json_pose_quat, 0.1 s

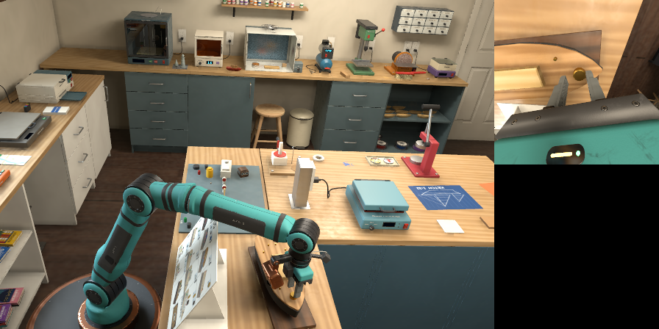R 784 -322 125, 0 0 -100, 32 -95 0, 35. Base. Camera 537 -1240 1127, 6 86 -51, 100 -4 6
{"arm": {"position": [0.784, -0.322, 0.125], "rotation": [0.001, -0.987, -0.163, 0.002], "gripper": 0.035}, "base": [0.000, 0.000, 0.000]}

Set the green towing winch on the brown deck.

{"arm": {"position": [0.777, -0.276, 0.140], "rotation": [0.002, -0.983, -0.185, 0.002]}}
